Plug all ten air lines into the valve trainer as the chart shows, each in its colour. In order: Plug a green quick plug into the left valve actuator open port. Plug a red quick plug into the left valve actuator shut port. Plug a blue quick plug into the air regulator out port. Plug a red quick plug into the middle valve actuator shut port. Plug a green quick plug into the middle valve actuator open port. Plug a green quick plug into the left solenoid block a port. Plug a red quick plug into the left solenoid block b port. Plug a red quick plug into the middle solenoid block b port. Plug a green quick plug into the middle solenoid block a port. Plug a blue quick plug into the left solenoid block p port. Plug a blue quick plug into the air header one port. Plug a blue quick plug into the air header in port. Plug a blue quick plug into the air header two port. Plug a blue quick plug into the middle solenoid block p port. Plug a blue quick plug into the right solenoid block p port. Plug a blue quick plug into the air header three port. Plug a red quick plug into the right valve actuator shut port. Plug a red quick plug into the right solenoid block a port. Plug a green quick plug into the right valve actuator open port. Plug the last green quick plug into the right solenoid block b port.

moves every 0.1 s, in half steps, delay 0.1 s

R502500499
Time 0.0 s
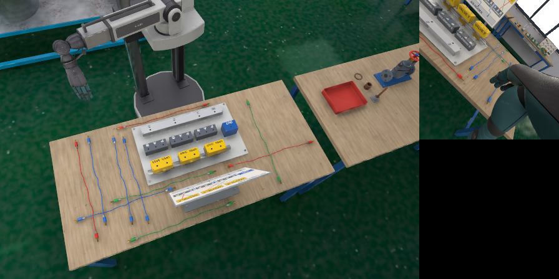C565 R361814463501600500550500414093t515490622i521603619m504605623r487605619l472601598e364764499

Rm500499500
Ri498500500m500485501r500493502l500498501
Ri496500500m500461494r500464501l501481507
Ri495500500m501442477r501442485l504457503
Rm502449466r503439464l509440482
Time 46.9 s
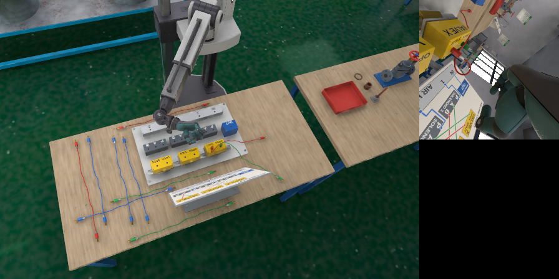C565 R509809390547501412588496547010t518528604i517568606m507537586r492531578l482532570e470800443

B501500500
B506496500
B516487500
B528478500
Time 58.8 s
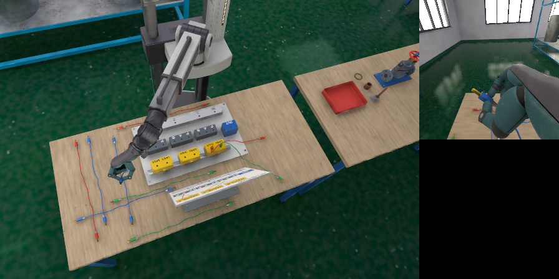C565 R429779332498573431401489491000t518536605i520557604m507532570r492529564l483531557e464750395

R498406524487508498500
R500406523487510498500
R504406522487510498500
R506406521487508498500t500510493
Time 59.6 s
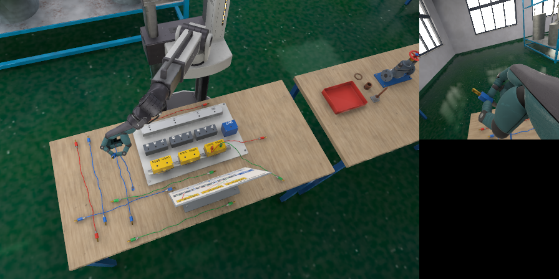C565 R430739342492559420400492505000t518536605i520557604m507532570r492529564l483531557e469723405

R507458508
R504484501497502499500t501507494i500495498m500500499
Rt500505496i499497499
Rm500500501l500500501
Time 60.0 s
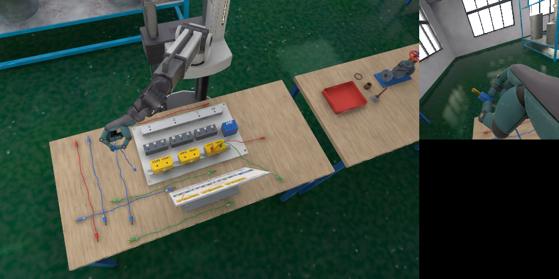C565 R431733343491557418400493507000t519536605i520558604m507532570r492529564l483531557e470719406

Rm500500502l500500502
Rr499501499
R501502497
hold
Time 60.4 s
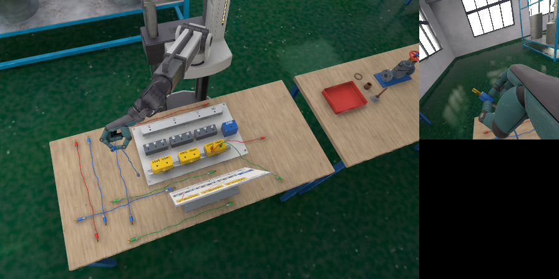C565 R431733343491557418400493507000t518536605i519558605m507532571r492529565l482531557e470719406

hold
R501500497
hold
hold
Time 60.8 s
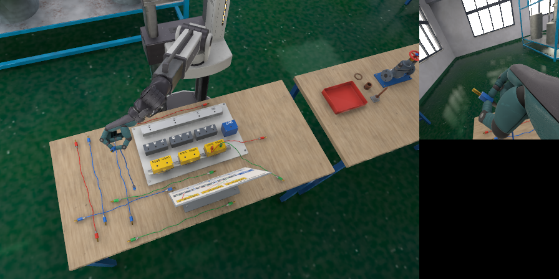C565 R431733343491557418400493507000t518536605i519558605m507532571r492529565l482531558e470719406

hold
B496499500
B486498500
B474497500
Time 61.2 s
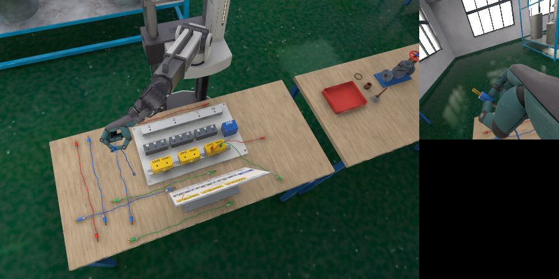C565 R430734344490557418400493506000t518536605i519558605m507532571r492529565l482531558e469719408

B462496500
B451494501
B442493501
B437493500
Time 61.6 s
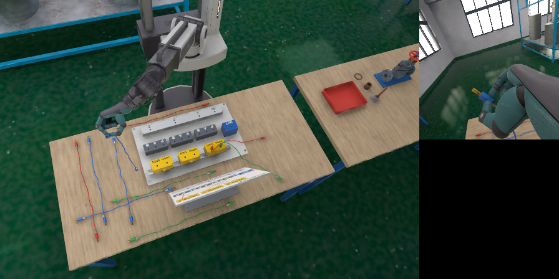C565 R421733362491557418400493506000t518536605i519558605m507532571r492529565l482531558e460719425

B434493500
B435493501
B437493501
B443493500
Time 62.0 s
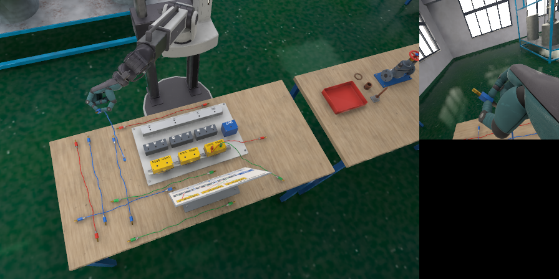C565 R409733387491557418400493506000t518536605i519558605m507532571r492529565l482531558e448719450

B451494500
B461496500
B473497500
B486498500
